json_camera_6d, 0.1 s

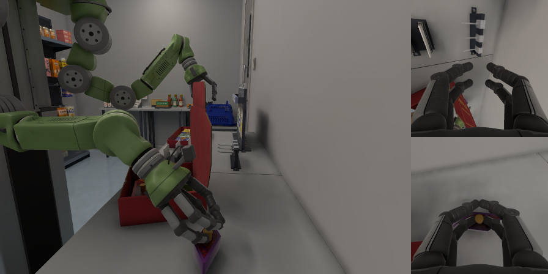R 10 165 413, 72 69 -7, -29 22 -93, 0, tips 18 -7 146, 18 7 146, -18 13 147, -18 -14 147. L 14 -150 896, 48 88 -2, 87 -48 -13, 24, tips 18 20 147, 18 -20 147, -18 -20 147, -18 20 147. Base. Camera 1083, 1 -97 -23
{"right": {"position": [0.010, 0.165, 0.413], "rotation": [0.632, -0.687, -0.358, -0.293, 0.215, -0.932], "gripper": 0.000, "thumb": [0.018, -0.007, 0.146], "index": [0.018, 0.007, 0.146], "middle": [-0.018, 0.013, 0.147], "ring": [-0.018, -0.014, 0.147]}, "left": {"position": [0.014, -0.150, 0.896], "rotation": [0.124, -0.044, 0.991, 0.869, -0.478, -0.130], "gripper": 0.024, "thumb": [0.018, 0.020, 0.147], "index": [0.018, -0.020, 0.147], "middle": [-0.018, -0.020, 0.147], "ring": [-0.018, 0.020, 0.147]}, "base": [0.000, 0.000, 0.000]}

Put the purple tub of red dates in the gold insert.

{"right": {"position": [-0.005, 0.128, 0.424], "rotation": [0.658, -0.671, -0.342, -0.256, 0.228, -0.939], "gripper": 0.000, "thumb": [0.018, -0.003, 0.145], "index": [0.018, 0.001, 0.144], "middle": [-0.018, 0.004, 0.144], "ring": [-0.018, -0.005, 0.144]}, "left": {"position": [0.014, -0.150, 0.897], "rotation": [0.124, -0.043, 0.991, 0.868, -0.478, -0.130], "gripper": 0.024, "thumb": [0.018, 0.020, 0.147], "index": [0.018, -0.020, 0.147], "middle": [-0.018, -0.021, 0.147], "ring": [-0.018, 0.020, 0.147]}, "base": [0.000, 0.000, 0.000]}
